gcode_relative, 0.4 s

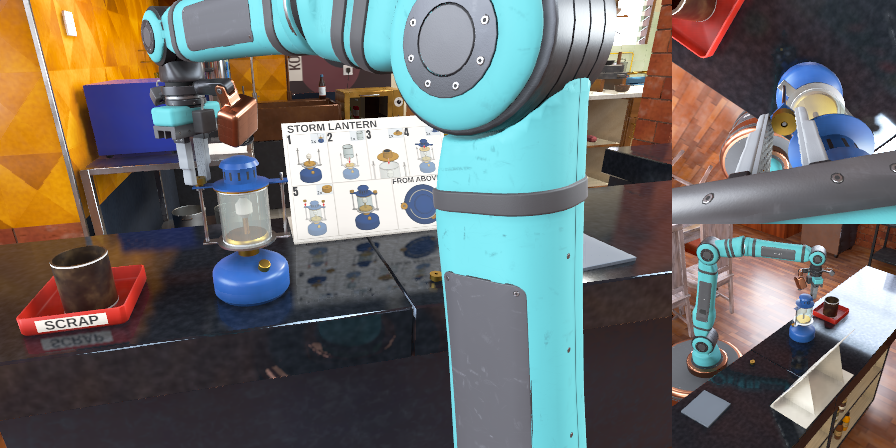R 681 102 1033, 0 0 -100, 52 -85 0, 24. Camera -83 282 1224, 80 -48 -36, -53 -85 -3

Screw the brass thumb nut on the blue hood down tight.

G91 G1 X-0.3 Y0.2 Z0.0 A0.0 B-0.1 C-9.2 S0.0
